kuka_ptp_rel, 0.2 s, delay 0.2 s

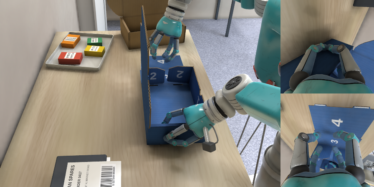R joints 71 76 -52 128 83 -81 -57, 440 -251 86, 33 13 -94, -58 81 -9, 44, tips 0 -29 123, 28 0 123, 0 29 123, -28 0 123. L joints 102 45 -100 121 -141 62 153, 506 63 33, 68 -23 -70, 66 62 44, 13, tips 0 7 122, 6 0 122, 0 -20 120, -19 0 121. Torso joints 309. Base. Camera 698 552 573, -18 -77 -61, -97 23 0

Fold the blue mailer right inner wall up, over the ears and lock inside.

R: PTP_REL {A1 -5.55, A2 3.17, A3 -0.68, A4 -0.19, A5 -2.15, A6 5.85, A7 -3.32}
L: GRIP(0.0)
